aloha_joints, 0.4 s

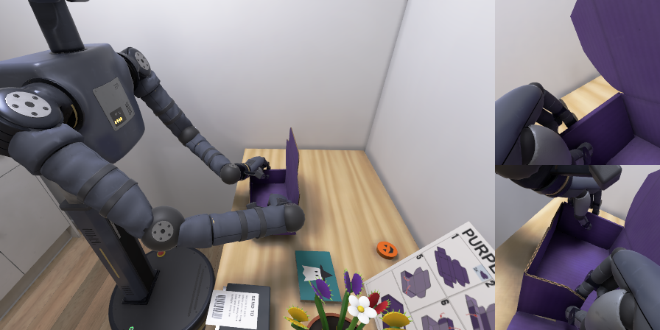R joints 45 13 -45 48 93 -75 -71, 538 -38 43, -26 25 -93, 11 97 23, 0, tips 14 41 122, 17 52 124, 6 45 63, -10 43 56, -21 42 50. L joints 23 12 -55 83 -41 -103 115, 540 182 55, 46 31 -83, -30 -83 -48, 3, tips 17 -37 122, 16 -65 125, 6 -45 63, -10 -43 55, -22 -42 51. Torso joints 787. Base. Camera 520 -612 660, -6 82 -57, 100 5 -4
[0.399, 0.202, -0.962, 1.453, -0.722, -1.794, 2.013, 0.03, 0.017, -0.037, 0.122, 0.016, -0.065, 0.125, 0.006, -0.045, 0.063, -0.010, -0.043, 0.055, -0.022, -0.042, 0.051, 0.780, 0.231, -0.785, 0.833, 1.618, -1.309, -1.247, 0.00, 0.014, 0.041, 0.122, 0.017, 0.052, 0.124, 0.006, 0.045, 0.063, -0.010, 0.043, 0.056, -0.021, 0.042, 0.050, 0.787, 0.000, 0.000, 0.000]

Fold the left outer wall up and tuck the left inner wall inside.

[0.406, 0.189, -0.982, 1.366, -0.715, -1.749, 2.085, 0.03, 0.018, -0.038, 0.122, 0.016, -0.064, 0.126, 0.006, -0.045, 0.064, -0.010, -0.044, 0.054, -0.022, -0.042, 0.051, 0.812, 0.186, -0.789, 0.700, 1.627, -1.339, -1.289, 0.00, 0.018, 0.064, 0.111, 0.022, 0.027, 0.111, 0.006, 0.045, 0.063, -0.011, 0.043, 0.056, -0.022, 0.041, 0.051, 0.787, 0.000, 0.000, 0.000]
